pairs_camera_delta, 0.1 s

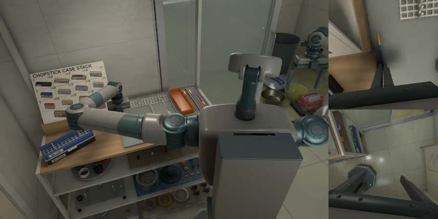R 694 -114 1164, 7 79 61, 99 0 -11, 128. L -260 83 1444, 7 79 61, 96 -22 17, 4. Base. Camera 951, -7 -79 -61

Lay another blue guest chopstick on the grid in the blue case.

R: position x=+0 y=+0 z=+0 rotation rx=+0.1 ry=+0.0 rz=+0.0 | L: position x=+0 y=-13 z=-24 rotation rx=+0.0 ry=+1.2 rz=+0.9 grip=-4 | base forward=+0 left=+0 turn_left=+0.0
